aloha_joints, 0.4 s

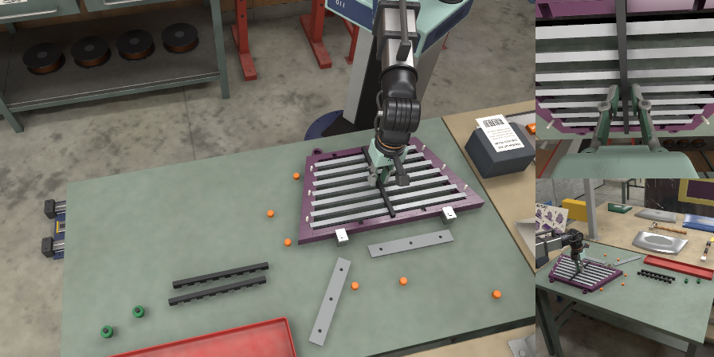R joints -38 85 71 70 0 -85 -19, 520 372 41, 0 0 -100, 84 -54 0, 20. Torso joints 680. Base. Camera 1166 628 965, -40 -40 -82, -70 71 -1
[-0.670, 1.485, 0.071, 0.070, 0.000, -1.483, -0.327, 0.21, 0.680, 0.000, 0.000, 0.000]

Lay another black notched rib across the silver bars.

[-0.624, 1.560, 0.083, 0.082, 0.000, -1.557, -0.252, 0.26, 0.680, 0.000, 0.000, 0.000]
